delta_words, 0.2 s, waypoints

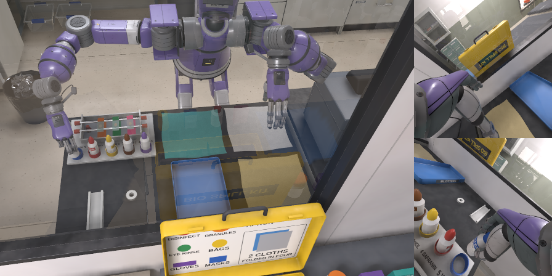R -442 1051 831, 1 100 -2, 40 -3 -91, 28, tips 15 24 125, 24 66 125, 6 67 125, -10 43 56. L 229 802 792, 0 100 -1, -7 1 100, 96, tips 15 12 123, 21 -106 124, 4 -106 125, -13 -107 122. Base. Camera 1169, 4 76 64, 100 -5 0

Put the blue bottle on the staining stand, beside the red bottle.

R left 4 down 3 away 23 tipaway 0 close 15t502513497i499493498m500495498r500500500 L down 1 tipaway 0 B500500500
